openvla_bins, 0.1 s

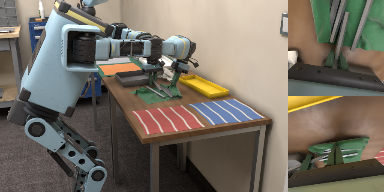R 164 -71 1828, -34 92 20, 41 34 -85, 2. L 51 -73 1930, 2 94 33, -91 15 -38, 14. Base. Camera 1381, -1 -94 -34

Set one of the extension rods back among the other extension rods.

128 128 128 128 128 128 0 129 128 129 128 128 128 20 128 128 128
